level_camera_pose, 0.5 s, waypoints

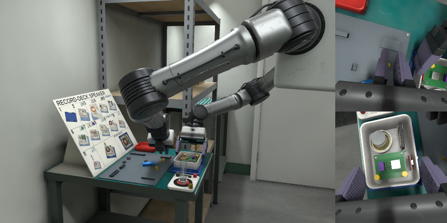R 94 366 1082, -19 74 -65, -96 0 28, 94. L -9 357 1098, 13 75 65, 98 0 -20, 13. Base. Camera 410, 0 18 98, 100 -1 0
R524592520481574435404500528094 L498589525513575565598500480013 B500500500

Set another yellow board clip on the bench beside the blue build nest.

R523584520478576440406500535094 L508580506508594532597500475053
